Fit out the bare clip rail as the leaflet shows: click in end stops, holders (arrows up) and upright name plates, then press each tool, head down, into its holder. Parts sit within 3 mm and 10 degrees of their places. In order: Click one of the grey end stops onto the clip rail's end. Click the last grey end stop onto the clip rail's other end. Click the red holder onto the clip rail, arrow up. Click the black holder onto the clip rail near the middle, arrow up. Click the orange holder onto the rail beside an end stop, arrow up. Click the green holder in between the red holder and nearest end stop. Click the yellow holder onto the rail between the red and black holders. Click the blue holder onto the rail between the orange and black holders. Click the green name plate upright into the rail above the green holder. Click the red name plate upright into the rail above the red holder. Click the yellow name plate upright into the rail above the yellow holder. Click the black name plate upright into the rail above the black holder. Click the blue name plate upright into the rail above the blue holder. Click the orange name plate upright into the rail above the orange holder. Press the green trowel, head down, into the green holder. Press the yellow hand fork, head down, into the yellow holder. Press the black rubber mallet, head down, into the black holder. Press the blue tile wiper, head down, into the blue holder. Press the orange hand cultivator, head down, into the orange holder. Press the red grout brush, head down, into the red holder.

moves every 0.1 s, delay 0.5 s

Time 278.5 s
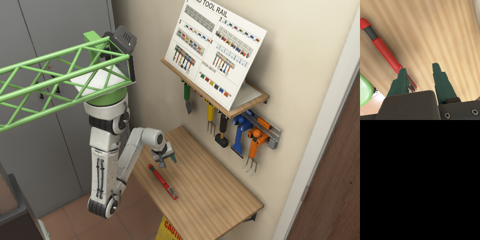C543 R486814509526595518591469529043e426780430

R489526504495492507500
R496516501498496504500
R499507500
hold
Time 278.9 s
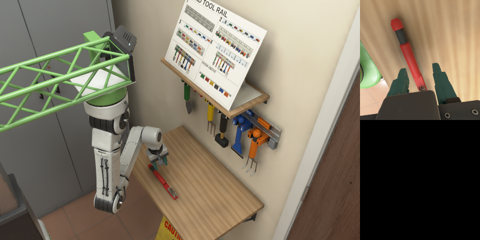C543 R475827514510599506586489549043e430782436

hold
R499506500500500500495
R499513500
R499518500
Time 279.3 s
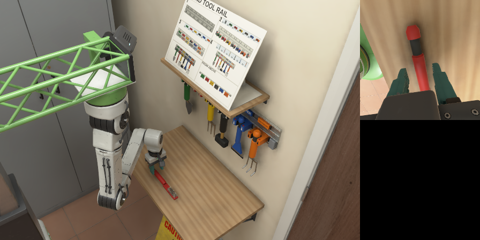C543 R470836516500600500582500558043e432784441

R500519500
R500515500
R500509500
R500504500
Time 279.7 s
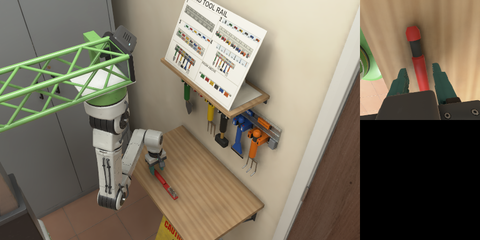C543 R470838516500600500582500558043e432784441

hold
hold
hold
R500499500500500500462
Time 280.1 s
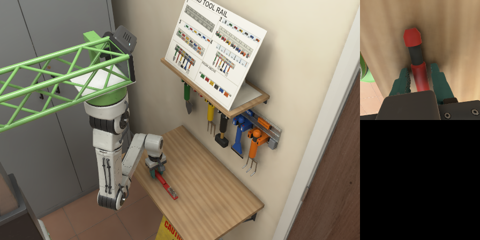C543 R470845516500600500582500558038e432784441

hold
hold
hold
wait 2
R500494500
